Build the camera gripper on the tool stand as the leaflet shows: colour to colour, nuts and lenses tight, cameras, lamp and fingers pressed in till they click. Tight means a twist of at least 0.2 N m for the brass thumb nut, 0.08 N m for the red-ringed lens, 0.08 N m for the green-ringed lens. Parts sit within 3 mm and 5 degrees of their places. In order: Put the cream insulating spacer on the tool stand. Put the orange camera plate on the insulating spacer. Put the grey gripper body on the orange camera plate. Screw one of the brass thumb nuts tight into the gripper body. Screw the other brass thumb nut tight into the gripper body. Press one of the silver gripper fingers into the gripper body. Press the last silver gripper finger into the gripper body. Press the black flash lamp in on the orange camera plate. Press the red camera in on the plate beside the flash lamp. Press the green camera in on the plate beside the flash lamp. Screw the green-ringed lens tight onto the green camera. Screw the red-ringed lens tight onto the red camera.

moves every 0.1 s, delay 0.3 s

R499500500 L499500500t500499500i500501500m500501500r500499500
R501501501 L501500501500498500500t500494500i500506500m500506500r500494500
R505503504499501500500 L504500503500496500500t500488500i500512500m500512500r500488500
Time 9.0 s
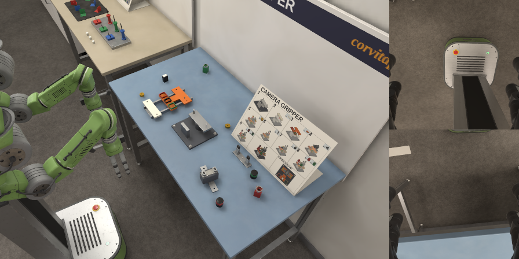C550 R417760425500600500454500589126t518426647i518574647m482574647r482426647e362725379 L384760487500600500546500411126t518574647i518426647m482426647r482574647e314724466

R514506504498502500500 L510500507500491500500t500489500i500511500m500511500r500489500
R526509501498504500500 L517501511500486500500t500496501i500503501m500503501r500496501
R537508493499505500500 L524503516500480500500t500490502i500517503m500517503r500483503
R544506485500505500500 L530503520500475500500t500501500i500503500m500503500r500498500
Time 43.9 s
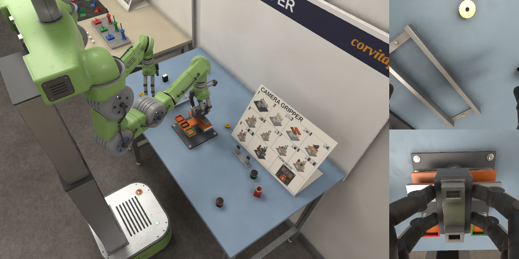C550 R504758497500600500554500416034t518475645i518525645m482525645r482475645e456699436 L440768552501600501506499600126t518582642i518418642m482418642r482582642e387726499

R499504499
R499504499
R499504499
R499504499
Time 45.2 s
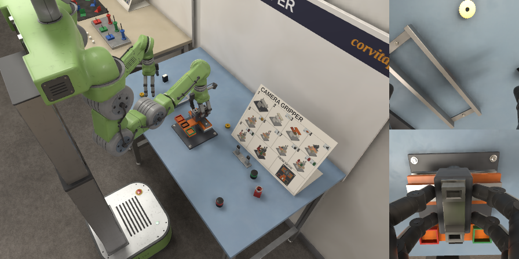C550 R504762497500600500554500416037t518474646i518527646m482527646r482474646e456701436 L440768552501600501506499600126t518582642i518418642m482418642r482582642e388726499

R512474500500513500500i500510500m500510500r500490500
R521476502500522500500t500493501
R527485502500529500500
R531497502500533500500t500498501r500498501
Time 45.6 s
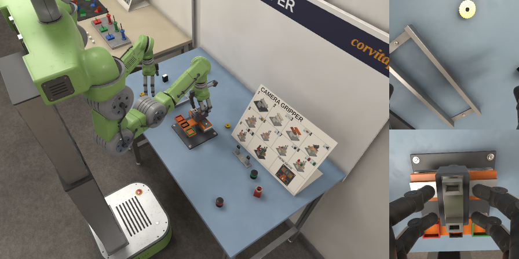C550 R506755497500600500549500413049t518467646i518532646m482532646r482468646e458698437 L440767552501600501506499600126t518582642i518418642m482418642r482582642e388726499

R531509503500533500500i500501501m500501501
R530522502500533500500
R529534502500532499500
R527542502501530499500
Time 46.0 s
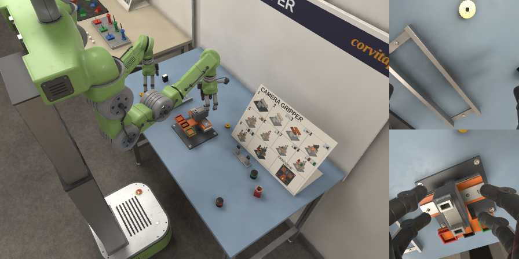C550 R516750498500600500514500401059t518462647i518537646m482537646r482462646e464696442 L440767552501600501506499600126t518582642i518418642m482418642r482582642e388726499

R524545502501527499500
R520542501501522499500
R515536500501517498500
R508526500501510498500
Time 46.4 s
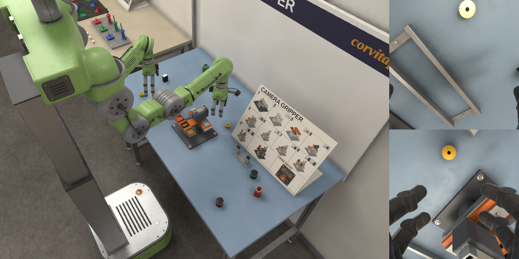C550 R529764500499600499467499406060t518462647i518538647m482538647r482462647e474700447 L440767552501600501506499600126t518582642i518418642m482418642r482582642e387726499

R502517500501504499500
R500508499501501499500
hold
hold
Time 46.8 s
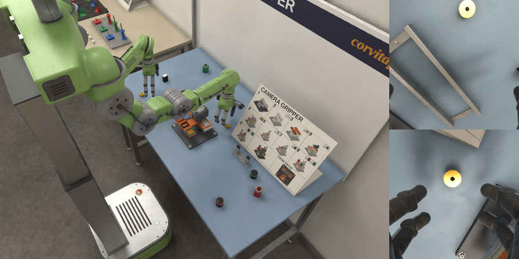C550 R536779500499600499444499417060t518462647i518538647m482538647r482462647e480703450 L441768552501600501506499600126t518582642i518418642m482418642r482582642e387726499

hold
R499506500t500503500i500497500m500497500r500503500
R499513499t500509500i500491500m500491500r500508500
R499517499t500512500i500488500m500488500r500512500
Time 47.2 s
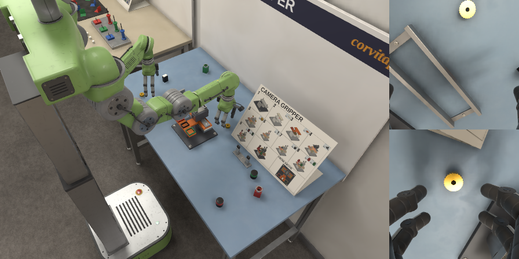C550 R536781500500600500443500418060t518462647i518538647m482538647r482462647e480704450 L440767552501600501506499600126t518582642i518418642m482418642r482582642e387726499

R500516499t500512500i500488500m500488500r500512500
R499513499t500513500i500487500m500487500r500513500
R499508499t500511500i500488500m500488500r500513500
R499503499t500508498i500489497m500489497r500511497
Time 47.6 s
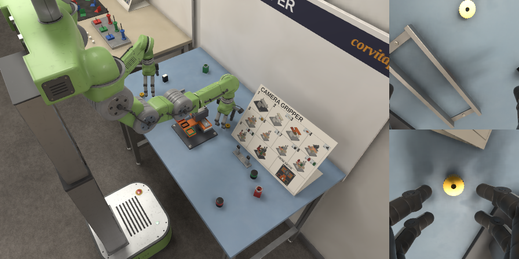C550 R536787501500600500443499418041t518472647i518529647m482529647r482470647e481704451 L440767552501600501506499600126t518582642i518418642m482418642r482582642e387726499

Rt500515493i500478490m500478490r500521490
Rt500519490i500471485m500475486r500525486
Rt500517492i500475489m500483492r500517492
Rt500518492i500474489
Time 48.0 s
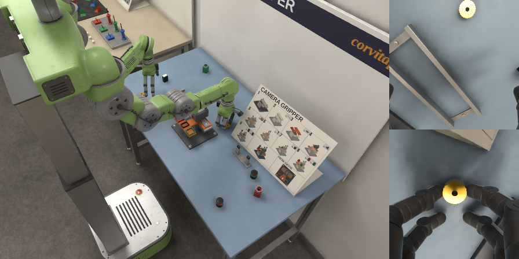C550 R536790501500600500443500418022t518482647i518520647m482517647r482483647e481705451 L440767552501600501506499600126t518582642i518418642m482418642r482582642e387726499

Rt500519492m500488495r500512495
hold
Rt500518493r500512495
R499498499t500516493i500475489m500490495r500510495 L499500499t500495502i500502501m500502501r500496502
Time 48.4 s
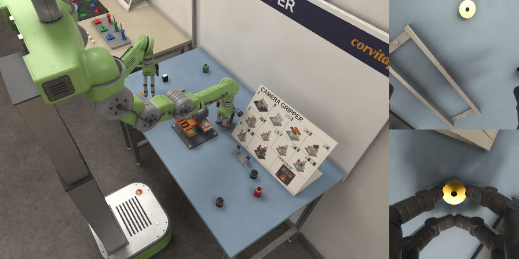C550 R536791501500600500443500418019t518483646i518518646m482505641r482494641e481705451 L441768552501600501506499600126t518582642i518418642m482418642r482582642e387726499

R498494500t500515494i500476490m500490496r500509496 L496502501500498500500t500490505i500508505m500508505r500490505
R497489502i500477490m500492496r500508496 L491506504500496500500t500488504i500511504m500511504r500487504
R492482509501502499500t500514495i500478492m500492497r500507497 L483513508500492500500i500511504m500511504r500488503
R485477516501503499500i500479492m500493497 L476519512500489500500t500495501i500510502m500510502r500490501
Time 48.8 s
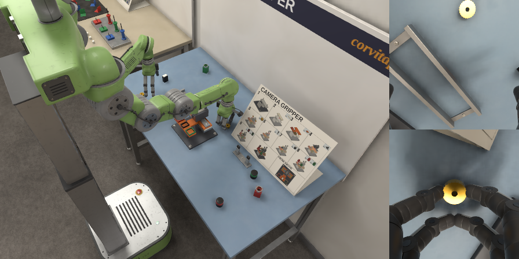C550 R536790501500600500443500418019t518483646i518518646m482505642r482494642e481705451 L440768552501600501505499600126t518579643i518419642m482419642r482581643e387727499

R479474525501505500500t500513495i500480492m500494497r500506498 L473522513500488500500i500512500m500512500r500489500
R474472531500506500500i500481493m500495498r500505498 L475523512501488500500t500498500i500512500m500511500r500488500
R471472533499507501500t500512495i500483493m500496498r500504498 L484520508501492500500t500495500i500511500m500511500r500489500
R469473531497508502500t500511496i500484494m500497499r500503499 L492514504500496500500t500490500i500512500m500511500r500488500
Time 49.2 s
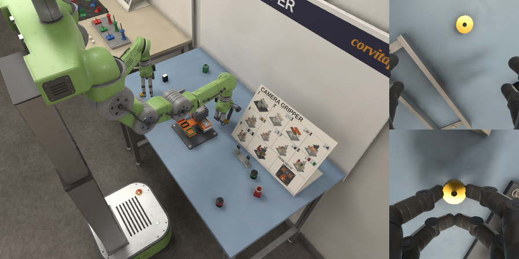C550 R533784505501600501441501419019t518483646i518518646m482506642r482494642e478705451 L434773555501600500495500600122t518569647i518431647m482431647r482567647e385729497

R466477522494509503500 L497507501t500490500i500512500m500511500r500488500
R463481510493510503500m500497499 Lt500491500i500511500m500511500r500488500
R458484495496512501500i500485495m500498499r500502499 L500499498t500491500i500512500m500511500r500490500
R456486483501512499500t500510496i500486495 Lt500491500i500505500m500510500r500495500
